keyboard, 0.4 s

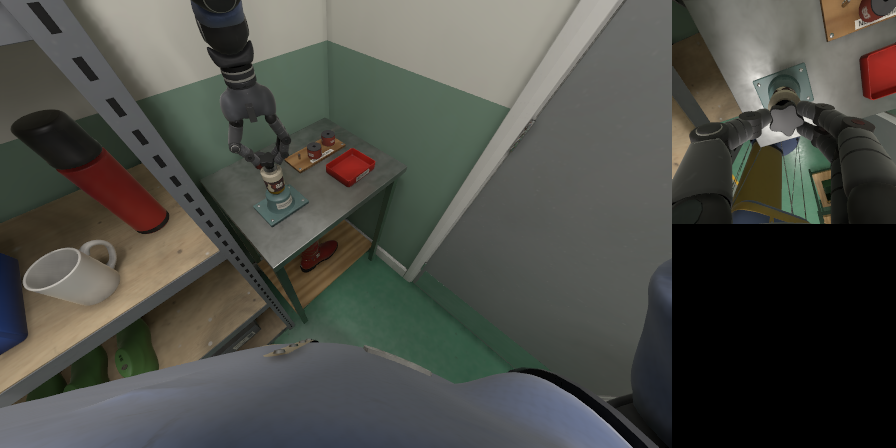R -185 377 483, 1 100 1, 93 -1 36, 32, tips 0 -27 176, 15 25 178, -15 29 178. Base. Camera 1397, 0 82 58, 100 0 0

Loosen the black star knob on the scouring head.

> s1 q32 x15
